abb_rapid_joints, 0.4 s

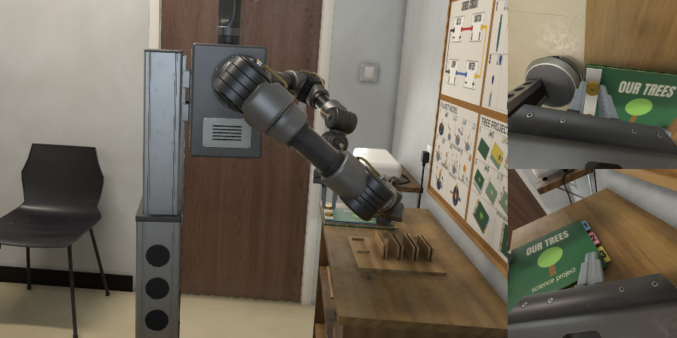R joints 51 7 -83 74 -15 -17 -124, 578 152 32, 41 75 -51, 88 -48 0, 0. L joints 82 43 -110 116 -69 -16 53, 420 288 37, 0 0 -100, 95 -31 0, 22. Torso joints 772. Base. Camera -36 -1546 544, 11 97 -21, 99 -10 5
T_ROB_R: MoveAbsJ [51.0,6.8,-83.1,73.5,-14.6,-17.5,-123.6], vmax, fine, tool0;
T_ROB_R: g_MoveTo 0.0;
T_ROB_L: MoveAbsJ [82.5,43.1,-110.4,115.6,-68.9,-15.7,52.5], vmax, fine, tool0;
T_ROB_L: g_MoveTo 22.2;
Set_torso [772.0];
Set_base [0.0,0.0,0.0];

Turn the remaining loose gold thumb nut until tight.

T_ROB_R: MoveAbsJ [50.9,6.4,-83.4,72.4,-15.1,-17.3,-123.5], vmax, fine, tool0;
T_ROB_L: MoveAbsJ [84.9,42.3,-114.5,115.5,-66.0,-15.0,-2.6], vmax, fine, tool0;
T_ROB_L: g_MoveTo 13.3;
Set_base [-0.1,0.0,0.0];
